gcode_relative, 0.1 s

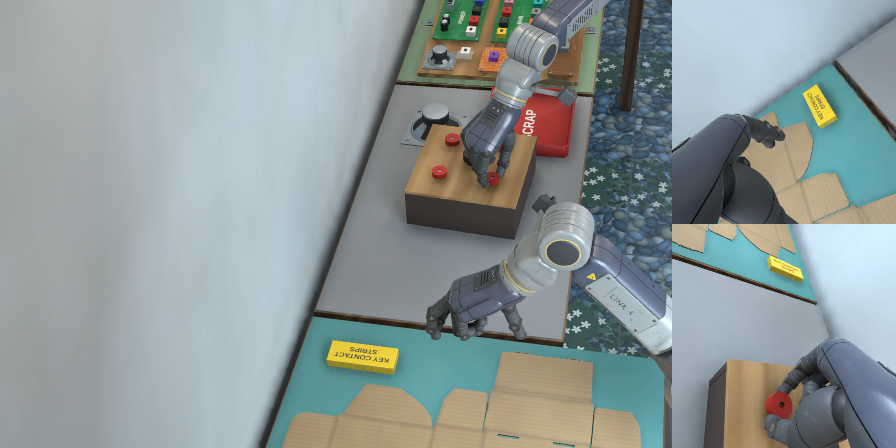R 505 -60 97, 0 -1 -100, 62 78 0, 10, tips 16 29 124, 15 65 125, 7 44 65, -10 41 57, -21 41 52. L 501 358 163, 0 0 -100, -100 0 0, 96, tips 15 12 123, 23 -106 124, 6 -106 125, -10 -40 66, -21 -39 60. Base. Camera 424 1342 1288, 19 -71 -67, -98 -17 -10

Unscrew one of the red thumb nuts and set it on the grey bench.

T1 G91 G1 X0.6 Y0.0 Z0.2 A0.2 B0.0 C8.0 S0.0
T1 M100 (ring) -1.0 0.7 -0.4
